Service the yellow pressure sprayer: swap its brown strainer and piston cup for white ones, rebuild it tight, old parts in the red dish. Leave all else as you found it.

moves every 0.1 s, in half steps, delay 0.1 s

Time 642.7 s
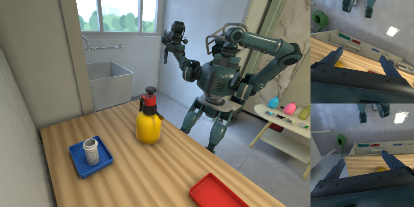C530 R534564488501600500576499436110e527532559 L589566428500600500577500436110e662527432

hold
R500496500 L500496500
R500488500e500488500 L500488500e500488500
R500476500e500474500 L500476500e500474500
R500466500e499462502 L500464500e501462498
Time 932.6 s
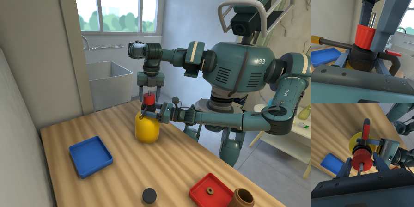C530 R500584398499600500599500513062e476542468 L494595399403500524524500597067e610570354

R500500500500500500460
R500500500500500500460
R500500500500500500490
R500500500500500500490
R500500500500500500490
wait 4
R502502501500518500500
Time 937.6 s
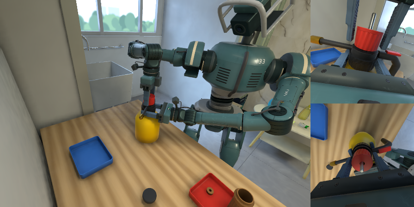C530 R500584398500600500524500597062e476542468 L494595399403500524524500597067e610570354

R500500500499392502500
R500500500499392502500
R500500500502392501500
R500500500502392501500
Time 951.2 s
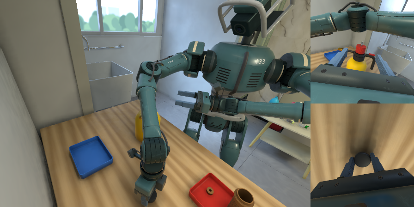C530 R504630320499600500544500590046e497548389 L529573390403500524524500597084e638547334

R500414521502462501500
R499422538502462501500e469448538
R497430554501462498500
R496440567501464498500
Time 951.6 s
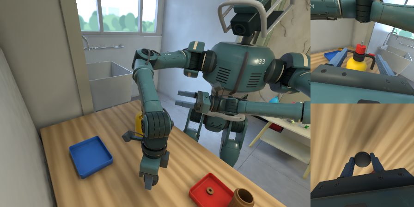C530 R504611324499600500517500599046e492538395 L529573390403500524524500597084e638547334

R496448571502464501500
R497450574502462501500
R498450575501462498500
R497450574501462498500
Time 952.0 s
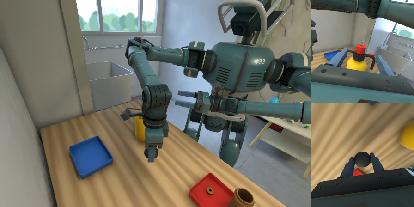C530 R504599339499600500489500599046e483531410 L529573390403500524524500597084e638547334

R496450576502464501500 L500500500
R496450576502464501500
R497450574503462499500
R497450574503462499500
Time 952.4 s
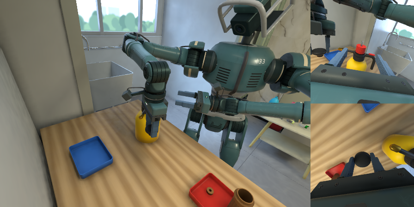C530 R503588355499600500462500593046e477528425 L529573390403500524524500597084e638547334

R497450574502464501500e488500569
R497450574500464500500e492500569
R496450576503464499500
R496450576503462499500
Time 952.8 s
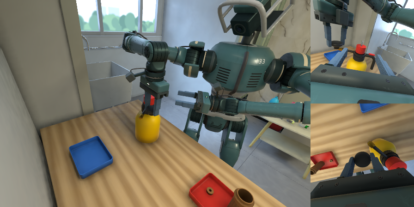C530 R502578371499600499438500579046e475529441 L529573390403500524524500597084e638547334

R497450574503462499500
R497450574503464499500
R497450574502464501500
R496450576502464501500
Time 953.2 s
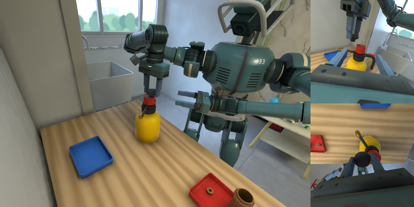C530 R502567388499600500419500558046e474532454 L529573390403500524524500597084e638547334

R497458574503464499500
R498494559503462499500
R498530540503464499500
R498530520501478498500
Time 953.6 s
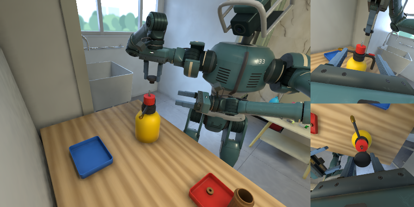C530 R501560403499600500406499533046e475538464 L529573390403500524524500597084e638547334

R499512506
hold
hold
hold
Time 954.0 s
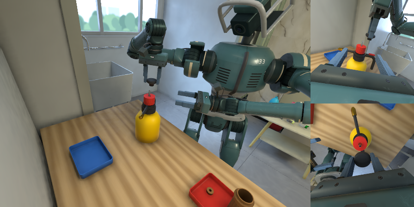C530 R501564405500600500403500524046e476542468 L529573390403500524524500597084e638547334

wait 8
R496504484
R492508470
R490510465
R491510467
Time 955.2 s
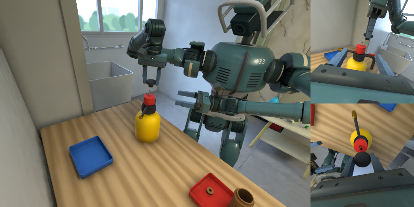C530 R500565402500600500403500524046e475540465 L529573390403500524524500597084e638547334

R495508481
R500506493
R500510500
R502514501
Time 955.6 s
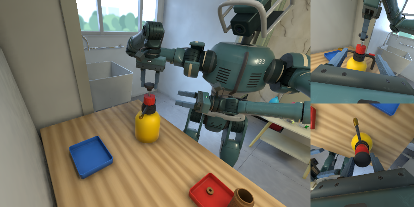C530 R499567398500600500403500524046e475539463 L529573390403500524524500597084e638547334

hold
hold
hold
R499506502
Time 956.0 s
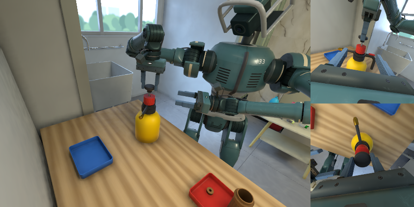C530 R499568398500600500403500524046e475539463 L529573390403500524524500597084e638547334

R497512501
R498520499
R500524500
R499530502
